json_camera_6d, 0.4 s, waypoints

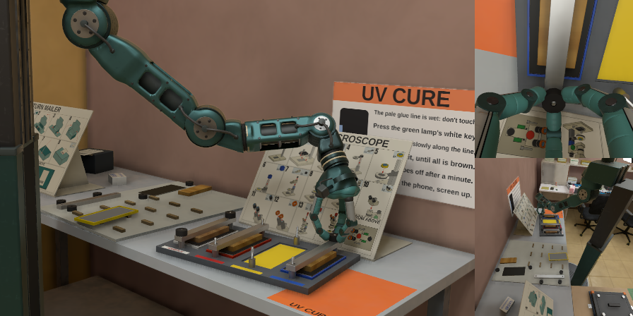R 223 174 1346, -2 98 19, -51 -17 85, 21, tips 0 -19 151, 16 9 152, -16 9 152. Base. Camera 467, 2 -98 -18
{"arm": {"position": [0.223, 0.174, 1.346], "rotation": [-0.862, 0.073, -0.501, -0.506, -0.172, 0.845], "gripper": 0.021, "thumb": [0.000, -0.019, 0.151], "index": [0.016, 0.009, 0.152], "middle": [-0.016, 0.009, 0.152]}, "base": [0.000, 0.000, 0.000]}

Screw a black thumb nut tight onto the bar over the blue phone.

{"arm": {"position": [0.223, 0.174, 1.346], "rotation": [-0.996, -0.008, -0.083, -0.081, -0.180, 0.980], "gripper": 0.006, "thumb": [0.000, -0.014, 0.149], "index": [0.010, 0.005, 0.149], "middle": [-0.010, 0.005, 0.149]}, "base": [0.000, 0.000, 0.000]}
